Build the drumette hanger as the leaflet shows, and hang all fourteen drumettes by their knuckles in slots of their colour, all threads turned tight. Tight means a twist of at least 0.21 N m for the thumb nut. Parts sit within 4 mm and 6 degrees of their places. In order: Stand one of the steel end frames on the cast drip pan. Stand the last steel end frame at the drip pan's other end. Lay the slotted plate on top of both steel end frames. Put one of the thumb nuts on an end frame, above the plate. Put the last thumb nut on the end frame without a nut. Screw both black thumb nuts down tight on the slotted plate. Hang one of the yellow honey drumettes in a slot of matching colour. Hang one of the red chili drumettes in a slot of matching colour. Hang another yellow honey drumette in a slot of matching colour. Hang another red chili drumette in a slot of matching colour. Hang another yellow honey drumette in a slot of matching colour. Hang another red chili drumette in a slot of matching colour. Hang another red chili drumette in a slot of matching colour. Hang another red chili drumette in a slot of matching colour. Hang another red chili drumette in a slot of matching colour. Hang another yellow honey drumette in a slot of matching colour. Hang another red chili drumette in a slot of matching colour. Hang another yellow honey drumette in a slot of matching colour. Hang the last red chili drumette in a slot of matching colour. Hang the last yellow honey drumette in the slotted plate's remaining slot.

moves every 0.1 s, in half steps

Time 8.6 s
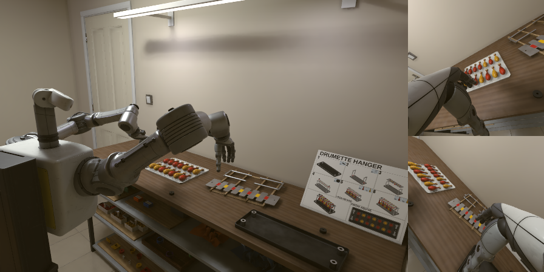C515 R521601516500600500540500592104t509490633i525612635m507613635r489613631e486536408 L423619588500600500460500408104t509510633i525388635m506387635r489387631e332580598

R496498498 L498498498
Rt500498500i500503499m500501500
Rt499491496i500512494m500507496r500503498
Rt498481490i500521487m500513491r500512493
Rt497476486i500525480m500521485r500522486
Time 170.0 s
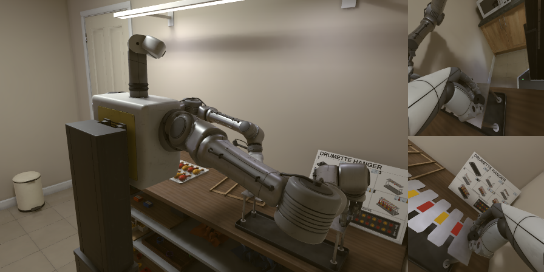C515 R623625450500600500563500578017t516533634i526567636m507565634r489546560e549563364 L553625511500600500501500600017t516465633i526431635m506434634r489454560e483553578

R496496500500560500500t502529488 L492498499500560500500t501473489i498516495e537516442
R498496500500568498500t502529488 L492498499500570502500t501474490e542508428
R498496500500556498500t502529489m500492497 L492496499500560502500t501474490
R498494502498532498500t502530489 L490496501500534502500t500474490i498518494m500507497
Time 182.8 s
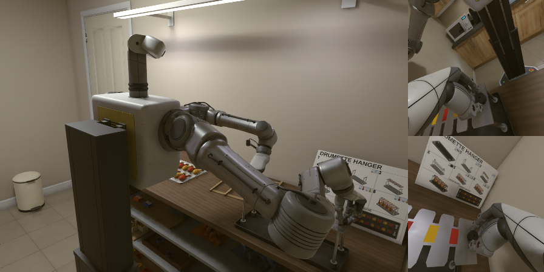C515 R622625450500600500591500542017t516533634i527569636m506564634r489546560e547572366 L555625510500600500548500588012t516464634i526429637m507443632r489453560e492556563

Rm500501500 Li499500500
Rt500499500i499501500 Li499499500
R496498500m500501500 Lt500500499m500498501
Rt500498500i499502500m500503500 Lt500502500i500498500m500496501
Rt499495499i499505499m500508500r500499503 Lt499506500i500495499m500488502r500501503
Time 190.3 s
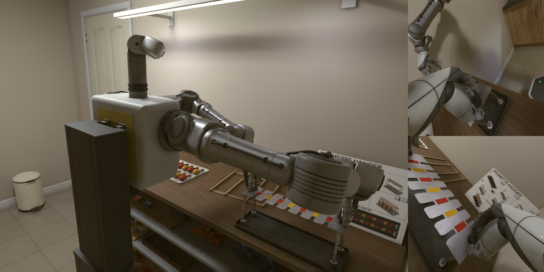C515 R622625451500600500534500594035t514525634i526576635m506576636r489544571e555551368 L551624511500600500468500595035t514475634i526424636m507424635r489457571e479545585

L512500497
hold
hold
hold
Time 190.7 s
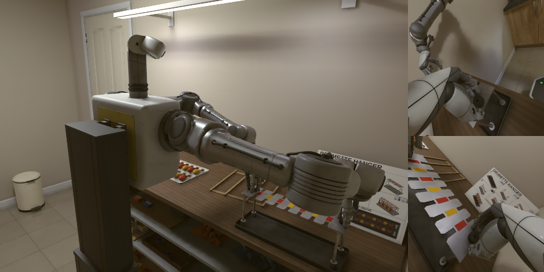C515 R622625450500600500534500594035t514525634i526576635m506576636r489544571e554551367 L553625511500600500468500595035t514475634i526424636m507424635r489457571e479547584

hold
Rt500502500i500498500m500498500 Lt500498500i500502500m500501500
Rt501505500i500495500m500494500 Lt501494500i500506500m500505500
Rt501508500i500492500m500491500 Lt501491500i500509500m500508500
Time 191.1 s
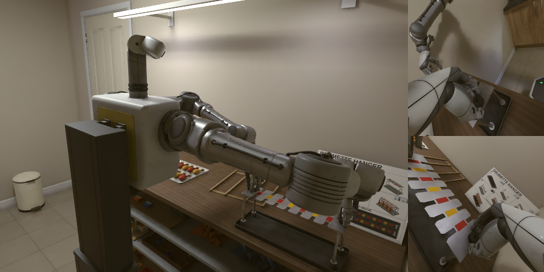C515 R622625450500600500534500594031t515527634i526574635m506574636r489544571e554551367 L553625511500600500468500595031t515473634i526426636m507425635r489457571e479547584

Rt502510500i500490500m500489500 Lt502490500i500511500m500510500
Rt501506500i500495500m500494499 Lt500499500i500506500m500505500
Rt500501500i499499500m500498499 Lt500498499i499502499m500500499
Rt501512496i498495498m500493496r500500499 Lt501487496i498506497m500505497r500500499
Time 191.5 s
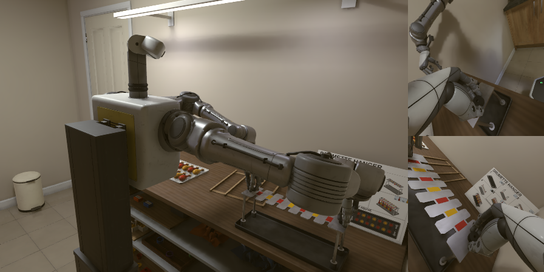C515 R622625450500600500534500594022t515530635i526568636m506568636r489544571e554551367 L553625511500600500468500595022t515470635i526432636m507431635r489457571e479547584

Rt502524492i498489496m500487494r500500497 Lt503474491i498512495m499510495r500500497
Rt504532487i498484494m499483492 Lt503475492
Rt503531488m499484493r500500497 Lt502478493r500500497
R496496498500504500500t502524492i498489497m500487495r500500497 L498496500500502500500t502479493i498511497m500509497r500500497
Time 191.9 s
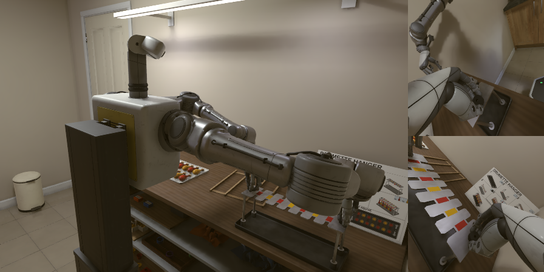C515 R622625450500600500534500594018t516532634i526566635m506567635r489544568e554551367 L553625511500600500469500595018t516467634i526433635m506433634r489456568e479547584

R496496498500522500500t502525491i497488496r500500497 L498496500500520500500t502478493r500500497
R496498498500540500500t503528490i497486496m500485494r500500497 L498498500500540500500t502478493r500500497
R496498500500550500500t503529489i497486495m499484493r500501497 L496498498500552500500t502477492i497513496r500499497
R496498500500550500500t503531488i497486495m498483492r500501497 L496496498500552500500t502474491i497514495m500511495r500499497
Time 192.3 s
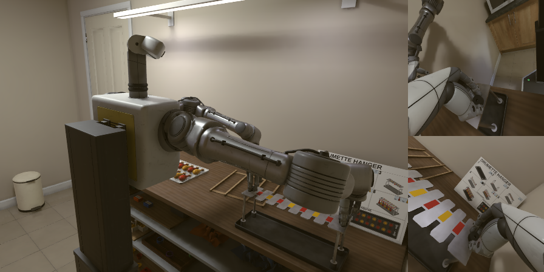C515 R622625450500600500558500581018t516532634i526565635m507567636r489544564e552550366 L553625511500600500495500600018t516467634i526433636m506432635r489456564e481552581

R496496500500534500500t503531488r500501497 L496496496500536500500t503472489i497516494m500513494r500499497e519514470
Rt503531488r500501498 L498498496t503470488m500514494r500499498
Rt503531488r500501498 Lt503470488r500499498
Rt503531488r500501499 Lt502470488r500499499
Rt502524492i498490497m500488495 Lt502477492i499513496m500510496
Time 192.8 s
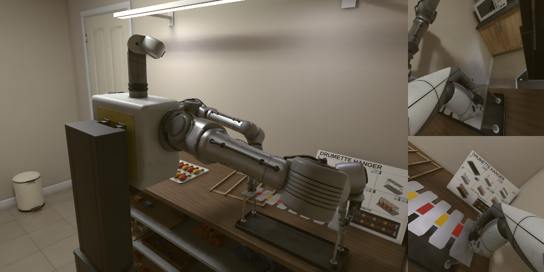C515 R622625450499600500566500575017t516532634i526565635m505567635r489546561e551553365 L553625511500600499505501600018t516467634i525432636m506433635r489455561e483554578

Rt501508498i499497499m500496499 Lt500492498i500504499m500503499
Rt500499500i500501500m500501500r500499501 Lt500501500i500499500m500499500r500501501
hold
R498498498i499501500 Li499499500m500499500
Rt500500499i499501500m500501500 Lt500500499i500499500m500499500
Rt500498500i500503500m500503500 Lt500502500i500497500m500497500
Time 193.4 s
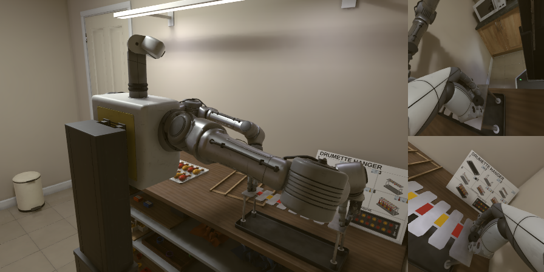C515 R622625450499600500566500575023t515529634i526568636m505569636r489545561e551553365 L553625511500600500506500600024t515470634i525430636m506431635r489455561e484554577

Rt499494500i500508500m500507500r500499503 Lt499505500i500493500m500493500r500500503
Rt499494500i499510500m501507500r500499506 Lt499506500m501494500r500501506
Rt499497500i499507500r500499506 Lt499503500r500501506
Ri499502500r500499506 Lr500501506
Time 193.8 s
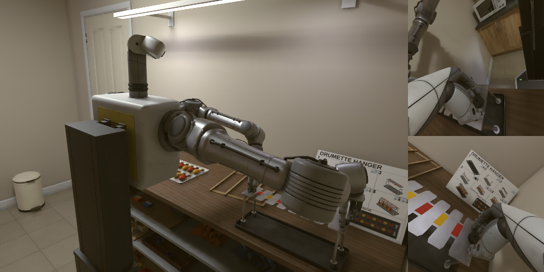C515 R622625450499600500566500575036t514524634i526577636m506576636r489544567e551553365 L553625511500600500506500600035t514475634i525424636m507424635r489456567e484554577

Rt500501500r500500504
Ri500499500r500500503 Lr500500503
hold
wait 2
R496492500 L496494500
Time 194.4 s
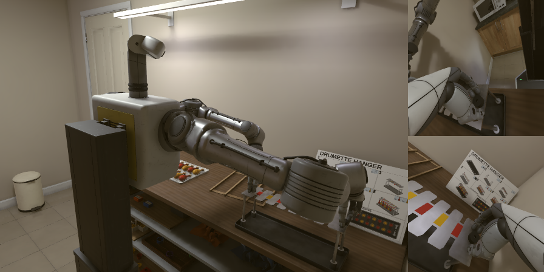C515 R622625450499600500566500575035t514525634i526576636m506576636r489543571e551553365 L553625511500600500506500600035t514475634i525423636m507424635r489456571e484554577

R496474500 L496474500
R496452500 L496452500
R496438498 L496440500
R496438498 L496440500e506464497
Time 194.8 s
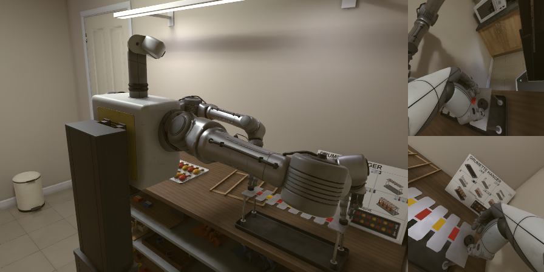C515 R622617450500600500566500575035t514525634i526576636m506576636r489543571e550549364 L553617511500600500506500600035t514475634i525423636m507424635r489456571e483550579

R496460500 L496460500
R496484500500500500500
hold
hold
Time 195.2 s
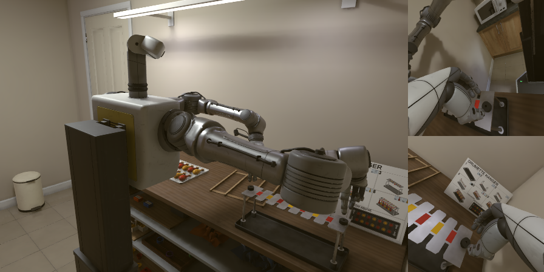C515 R622612450500600500566500575035t514525634i526576636m506576636r489543571e550548364 L553612511500600500506500600035t514475634i525423636m507424635r489456571e483546579

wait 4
R496496500
hold
hold
hold
Rt500499500i500502500m500499499
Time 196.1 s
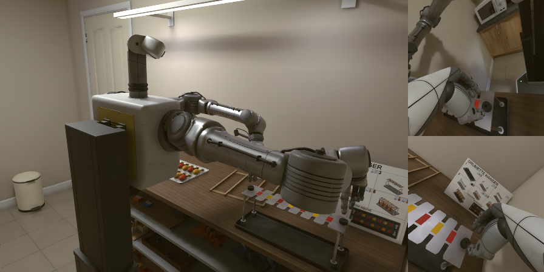C515 R622612450500600500566500575035t514525634i526576636m506576636r489543571e550548364 L553612511500600500506500600035t514475634i525423636m507424635r489456571e483546579

Rt499492501i499511502m500489492
Rt497480502i496524502m499476476
Rt495471500i493528500m500473456
Rt496473497i492524496m501483458
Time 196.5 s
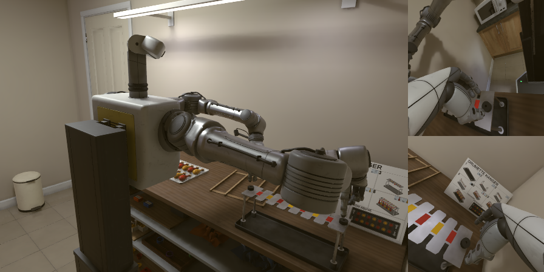C515 R622612450500600500566500575053t511506636i522599638m505552610r489543571e550548364 L553612511500600500506500600035t514475634i525423636m507424635r489456571e483546579

hold
Rm500498491
Rm500500495
Rt500499500m500501496
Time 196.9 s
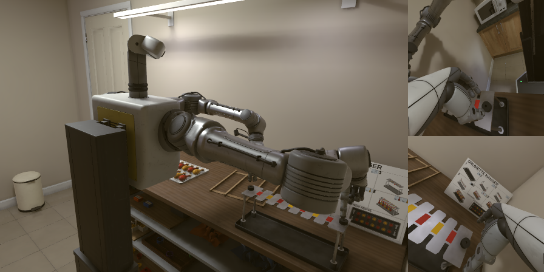C515 R622612450500600500566500575071t509490633i516608636m506546582r489543571e550548364 L553612511500600500506500600035t514475634i525423636m507424635r489456571e483546579

L492486501
L482464504
L461440512
L436426520
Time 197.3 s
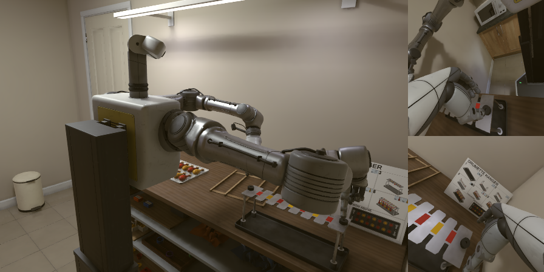C515 R622612450499600500566500575071t509490633i516608636m506547580r489543571e550548364 L550606512500600500506500600035t514475634i525423636m507424635r489456571e481543582

L416422526e443444557
L406422529e435442558
L402422529e431444555
L402424529500500502500
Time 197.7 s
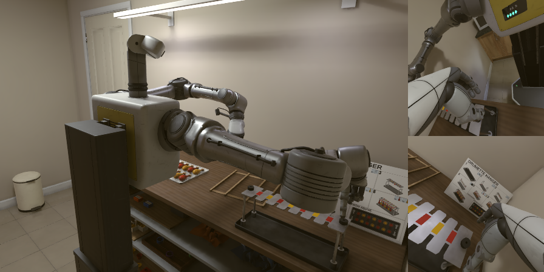C515 R622612450499600500566500575071t509490633i516608636m506547580r489543571e550548364 L529588518501600500506500600035t514475634i525423636m507424635r489456571e467531595

L406424529
L410428528
L420438525e434462530
L434450520
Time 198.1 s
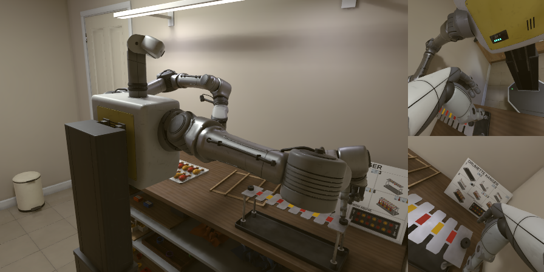C515 R622612450499600500566500575071t509490633i516608636m506547580r489543571e550548364 L513575524501600500506500600035t514475634i525423636m507424635r489456571e451522604

L455464512
hold
L494496501
hold
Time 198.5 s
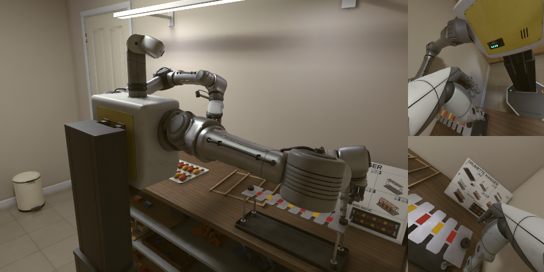C515 R622612450499600500566500575071t509490633i516608636m506547580r489543571e550548364 L509572525500600500506500600035t514475634i525423636m507424635r489456571e447519606

hold
B500503502
B501513506
B501528513
